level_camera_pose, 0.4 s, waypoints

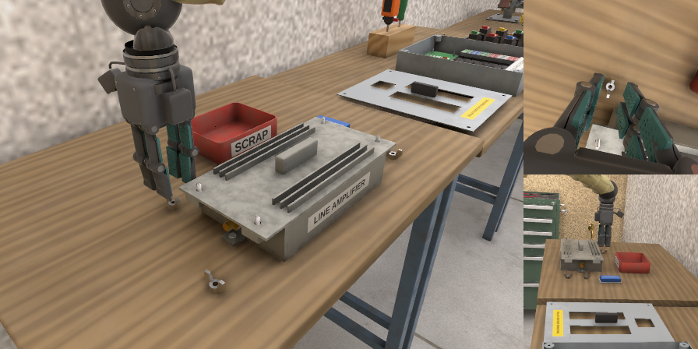R -133 295 483, 0 100 0, 67 0 74, 30. Camera 352, -1 52 85, 100 1 0
R467574371500600500567500574030

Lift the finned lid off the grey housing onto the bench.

R478558372499600500534500594036
